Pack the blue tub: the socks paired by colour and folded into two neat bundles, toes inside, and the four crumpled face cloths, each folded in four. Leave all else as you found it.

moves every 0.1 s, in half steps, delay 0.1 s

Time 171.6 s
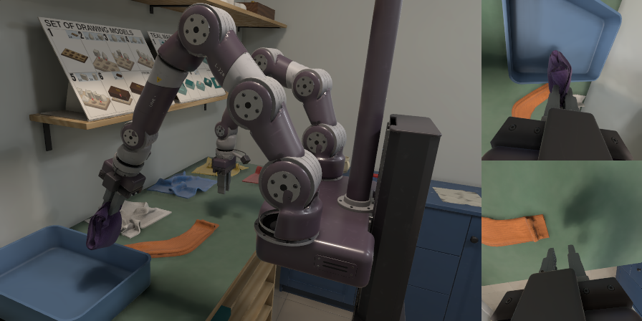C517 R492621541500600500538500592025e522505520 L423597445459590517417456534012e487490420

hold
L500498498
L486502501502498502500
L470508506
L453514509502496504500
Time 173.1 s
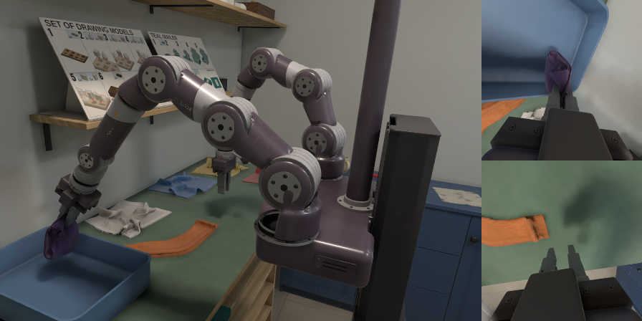C517 R492621541500600500538500592025e522505520 L386613455449584519419446521012e464516427

L446530524505498508500
L455532519505498508500
L469534514505498508500
L486534507505498508500
L502534500
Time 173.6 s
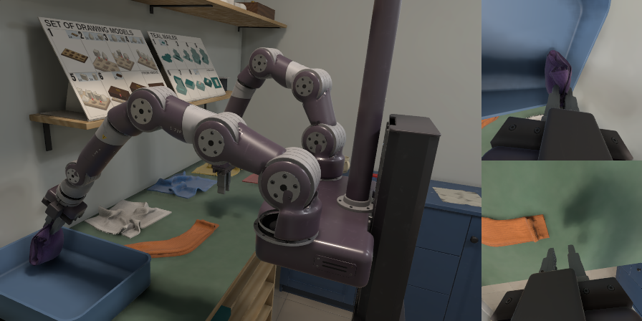C517 R492621541500600500538500592025e522505520 L375622459444580521421441518012e458531429

L518536495
L525534490
L527534488
L527534488
L529532488
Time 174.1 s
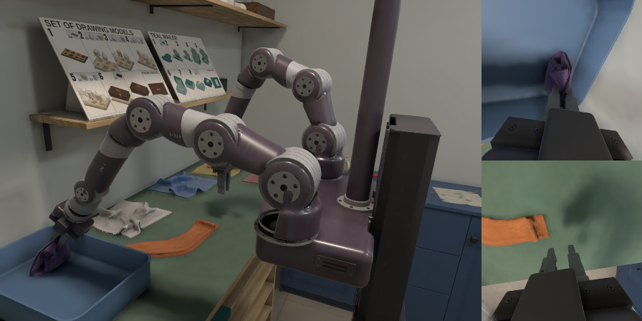C517 R492621541500600500538500592025e522505520 L381632457443580521422440518012e457534429

L531530488
L529530488
L527530488
L525528488
L521526490
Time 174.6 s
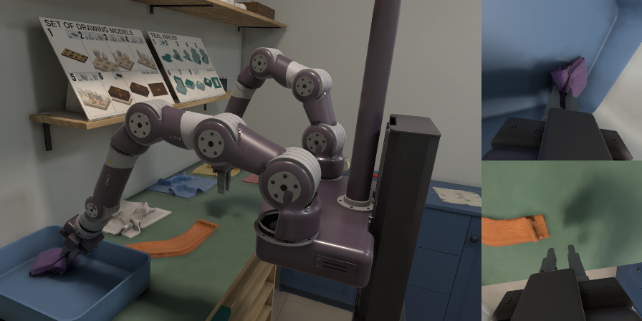C517 R492621541500600500538500592025e522505520 L388641454443580521422440517012e457537429

L516520493
L510512495
L506504498
hold
hold
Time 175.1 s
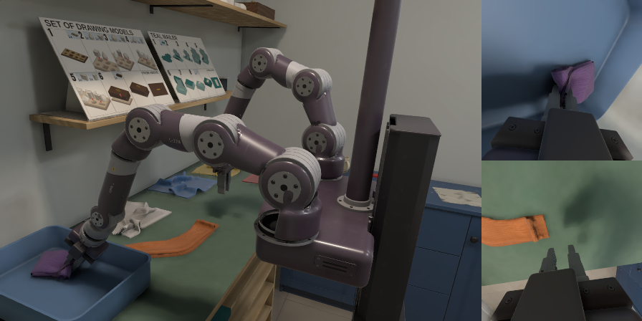C517 R492621541500600500538500592025e522505520 L390645453443580521422440517012e457539429

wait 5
L504498498498502500500
L506500496496506502500
L508500495494510502500
L508498493492514503500
L508498493492514503500
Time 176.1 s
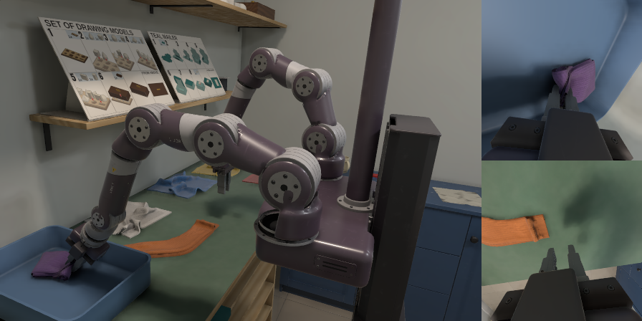C517 R492621541500600500538500592025e522505520 L392645453444580522425440526012e457538429

L508500493492514505500
L510500493492514505500
L510500493490514503500
L508498495492514503500
L506498498496510502500
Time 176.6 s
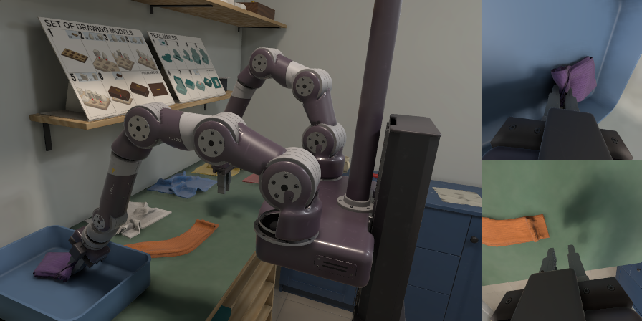C517 R492621541500600500538500592025e522505520 L393645451444580523431440541012e456537427

L502498498498504502500
hold
hold
hold
L504498500500500500520
L506496498500500498500
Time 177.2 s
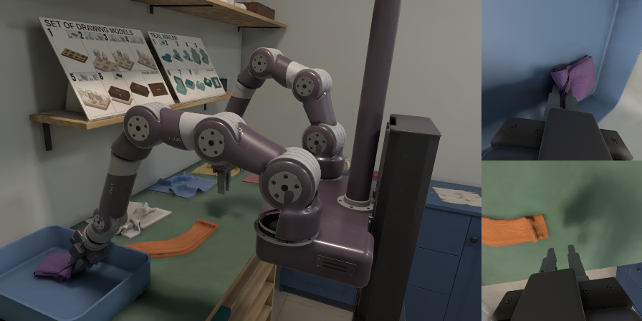C517 R492621541500600500538500592025e522505520 L394645451444580523432440542018e456537427

L508494495
L510492495498500496500
L518494493495500490500
L521494490495500486500
L525494486493500484500
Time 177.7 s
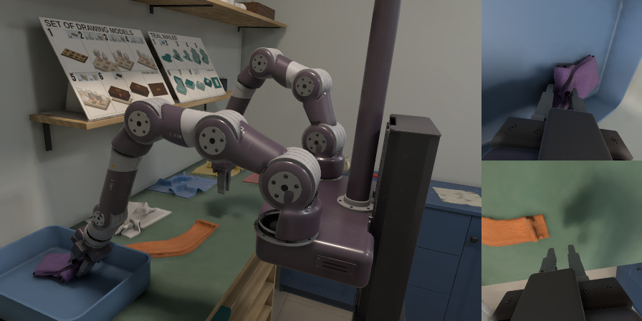C517 R492621541500600500538500592025e522505520 L397644449450584521428446544032e457534427

L531494484493500482500
L531490484493500482500
L527486486493500482500
L521488488495500488500
L512494493
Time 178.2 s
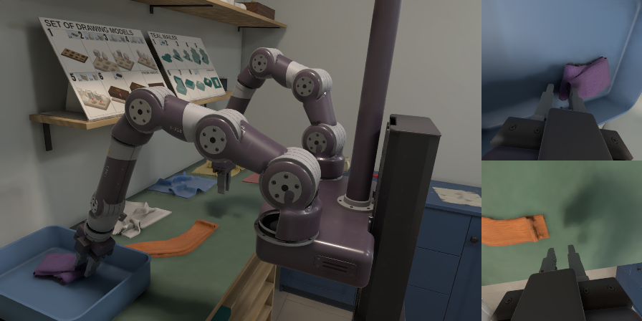C517 R492621541500600500538500592025e522505520 L404641446462591515421460547032e458528426

hold
L504498500500500498500
hold
hold
hold
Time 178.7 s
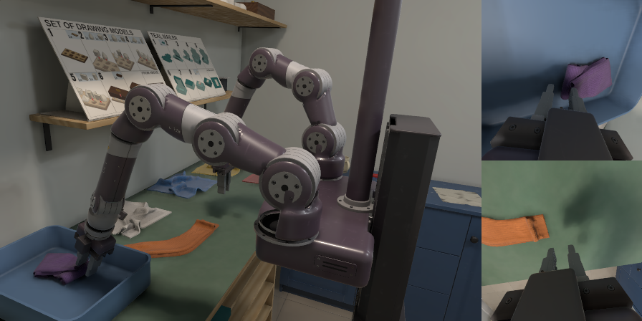C517 R492621541500600500538500592025e522505520 L404641446463592515421461547032e458527426

R500502498500500500534 L500486494494502500500
R498506496 L497470488486506501500
R496506496498498502500 L501454488482510497500
R496506494 L509444489479514491500
R498504494 L520440499483518485500
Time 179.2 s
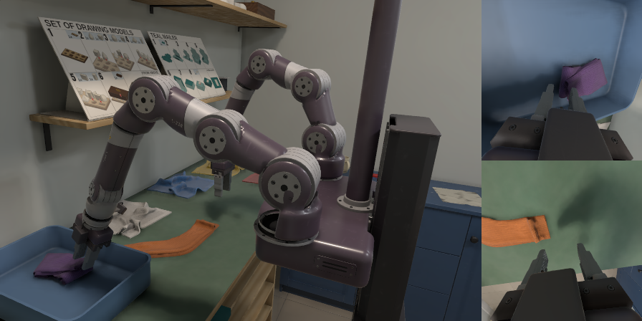C517 R491623540499600499538501593059e521506520 L404632443466594505424469557032e461521427

R498502494 L527442510489520481500
R496502496 L529444520495522482500
R496504496 L532450528501522482500
R498504496498500500500 L532470530499526486500
R498504494 L528490530497532492500
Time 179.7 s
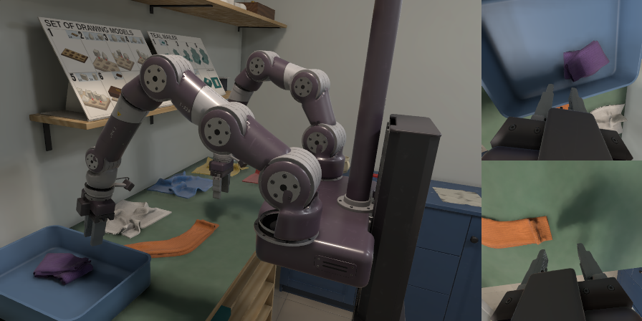C517 R490624539499600498538502593059e520507520 L411619449481598506435483574032e467512428

R496506494498500502500 L524498528496534496500
R496508494498500502500 L524500526494534498500
R496508494 L524500526494534498500
R496508494 L522500527494534498500
R495510492498500500500 L522500527494532498500
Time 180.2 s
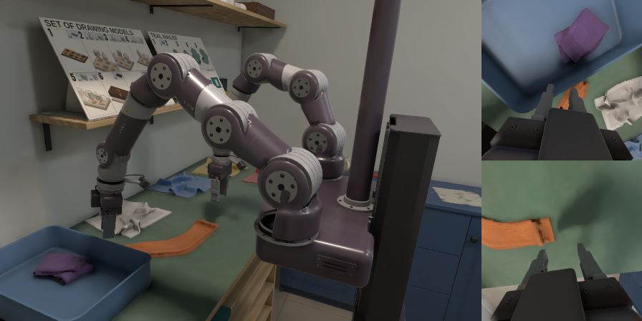C517 R488627538499600497538503593059e518509520 L417619457485599506462489592032e469512432

R495512492 L522502527494532498500
R493512492498500502500 L520502527496534498500
R493512492 L518502525496534498500
R493510492498500502500 L518502525494534498500
R493510492 L518502525494534498500
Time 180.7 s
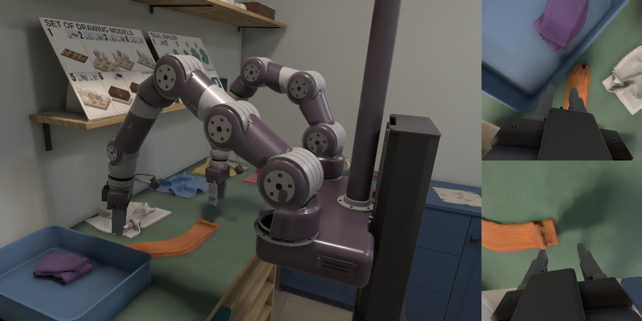C517 R486631536498600495538505593059e516512521 L422620464488599504493495600032e471513438

R495510492498500500500 L516502525494534498500
R495512492498500500500 L516502527494534498500
R493510492 L516502527496532498500
R493508492498500502500 L514504525498532498500
R495508492 L512504525500534498500
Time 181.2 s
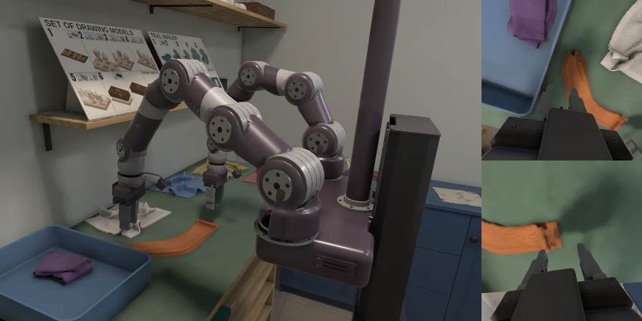C517 R484634535497600493538507592059e514515521 L426622472491600503525500597032e472515442

R497510492 L514504527502534498500
R495510492 L512506527504534500500
R495508492 L512508525504534500500
R495508492498500500500 L512510525504534498500
R495508492 L510512527504534498500
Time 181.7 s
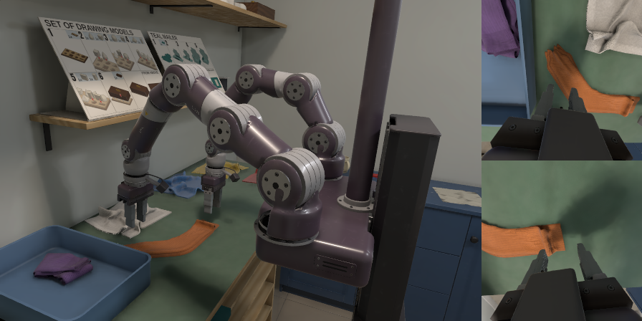C517 R482637533497600493538508592059e512518521 L429624480494600507555497583032e473518446

R495508492498500502500 L508512528504534500500
R495508492 L508514526504534500500
R497508492 L508514528504534500500
R497508492 L508514528504534498500
R495506492 L508514526504534498500
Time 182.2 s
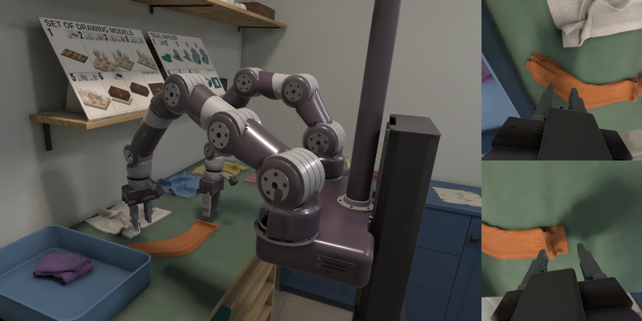C517 R481640531497600492538509592059e510520521 L431628488498599512579494561032e472524449

R495506492498500500500 L506518526504534500500
R495508492 L504518528504534500500
R497508492 L504516526502532500500
R498504494500500502500 L505514520502526500500
R498502496 L505510514502518500500
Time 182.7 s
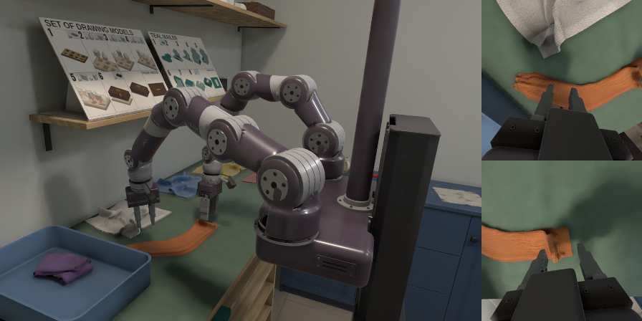C517 R479642530496599491538510592059e509522520 L432633495503599513594492534032e471532453

R500500496 L502504506502510500500
hold
hold
hold
hold
R502504498
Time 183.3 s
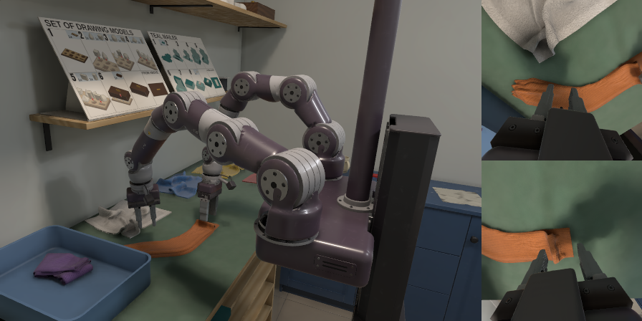C517 R479642529496599491538510592059e509523520 L432634496504599514595492530032e471533453

R500510498
R500516496
R502520494
R502522494502500500500
R502522496
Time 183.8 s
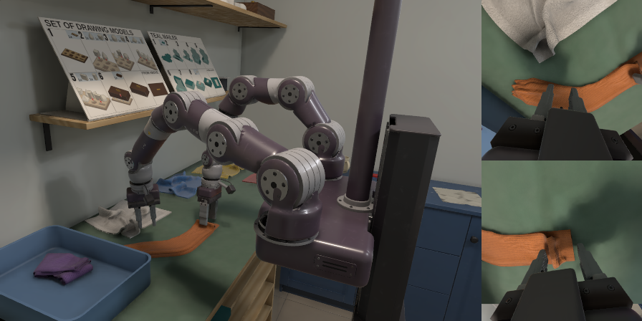C517 R479647529496600491538510592059e507527520 L432634496504599514595492530032e471533453

R502518496
R502510496
R502504498
hold
hold
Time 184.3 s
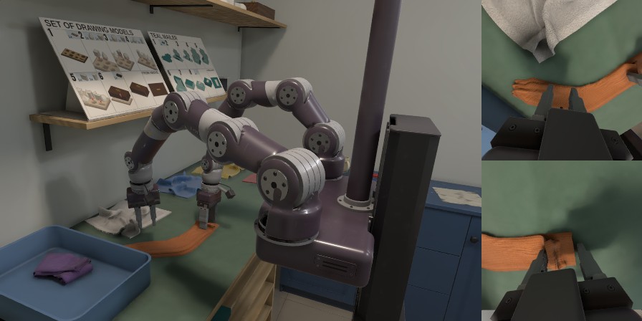C517 R479650528496600492538509592059e506529520 L432634496504599514595492530032e471533453

R502502496500500500496
R500502494
R500502494500500500496
R499502492
R497500492498500500496
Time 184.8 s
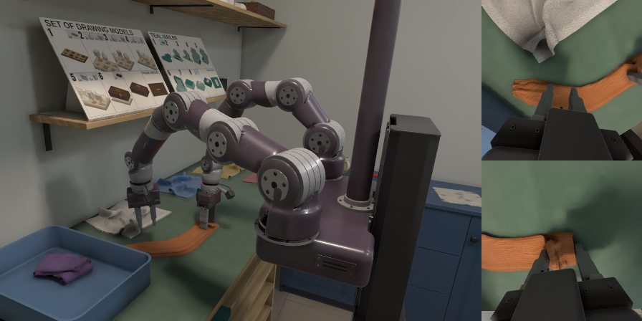C517 R479650528497600493538508592053e506529520 L432634497504599514595492530032e471533453

R497500490
R497500492498500502496
R497500492
R497500492500500500496
R497500492500500500500
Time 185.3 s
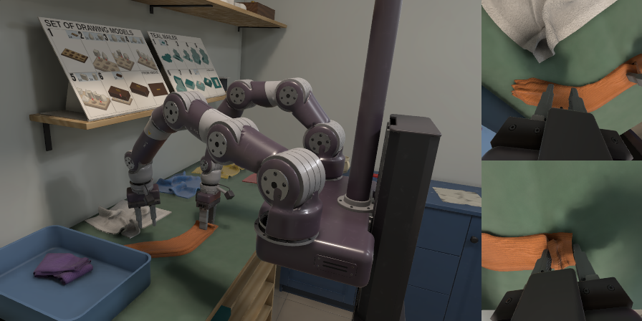C517 R478650526497600492538509592041e505529519 L432634496504599514595492530032e471533453

R497500492498500502496
hold
R500500494500500500496
R499500492500500500500
R499500492500500500496
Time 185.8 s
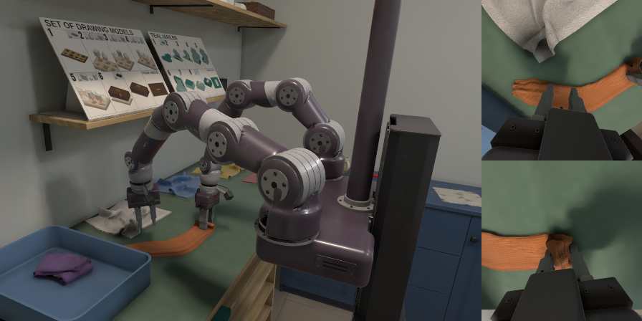C517 R478650525497600491538509592034e505529518 L432634496504599514595492530032e471533453

R500500494
R500500494500500502496
R499500492
R500500494500500500496
R500500494
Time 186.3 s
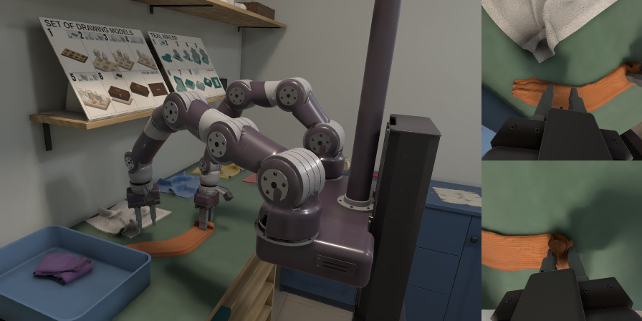C517 R477650524496600491538510592022e505529517 L432634496504599514595492530032e471533453

R500500494500500500496
R500500494
R500500494500500500496
R500500494
R500502496500500500496
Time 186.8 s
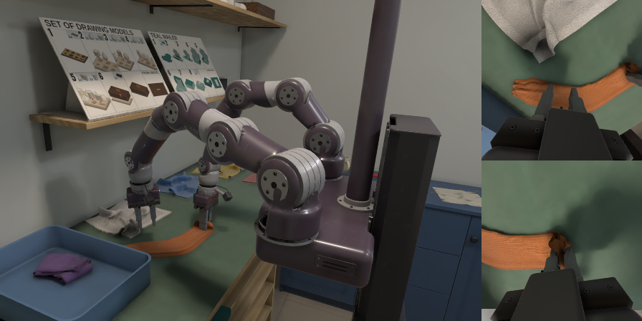C517 R477650523496599491538510592014e504529517 L432634496504599514595492530032e471533453

hold
R502500498500500500497
hold
R502502500500500500497
hold
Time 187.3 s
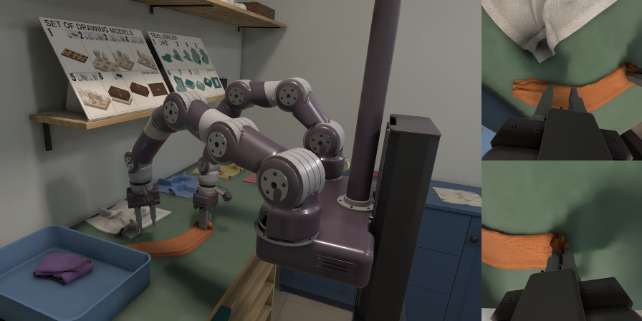C517 R477650523496599490537510592008e504529517 L432634496504599514595492530032e471533453

hold
hold
R506498504500500500497 L500500502500500500518
R513494509500500500504 L500502502
R519492517 L502506502
R524490520 L502508504
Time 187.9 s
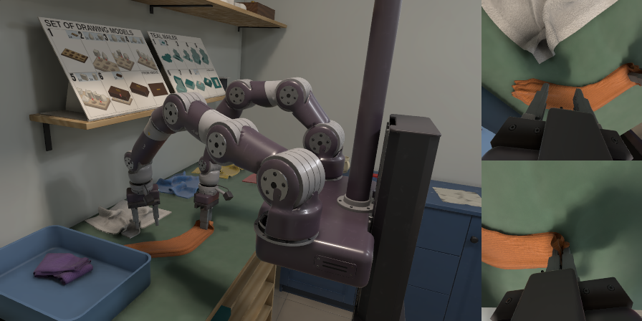C517 R478649524496599490537511592008e506528518 L432635497504599514595492530050e471534453

R526492522 L502508504
R528498522 L502508502
R526498524 L502508502
R524498524 L500510504500500500500
R526498522 L500510504
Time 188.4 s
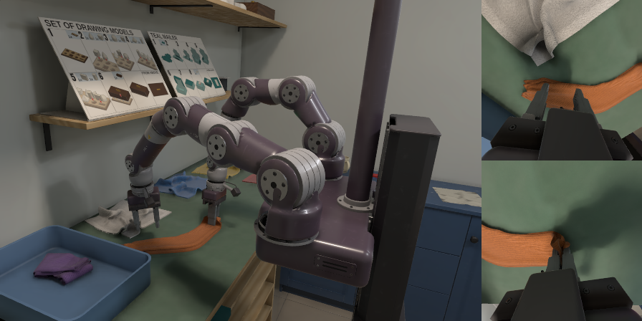C517 R484648531496599490537511592008e510527524 L432637498504599514595492530050e470538455

R528498522 L500510502
R528498524 L500508502500500500500
R528498524 L502510500498500500500
R528498524 L500510500
R528500522 L500510500
